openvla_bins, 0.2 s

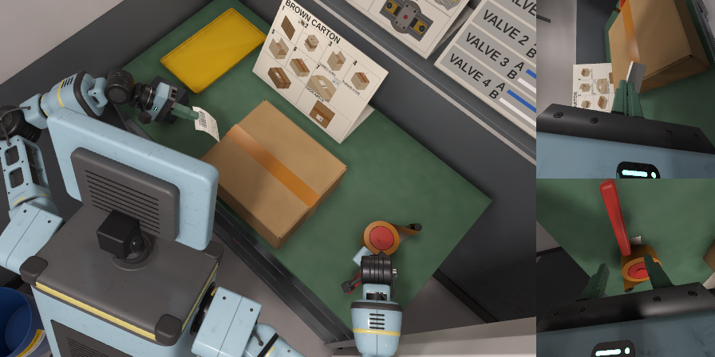R 297 243 1236, 20 12 97, -72 -65 23, 60. L -209 -176 1229, 85 30 43, -52 43 73, 0. Base. Camera 2199, 3 -38 -93

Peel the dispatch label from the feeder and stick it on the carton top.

128 128 128 128 128 128 139 148 146 122 129 141 153 0 128 128 128
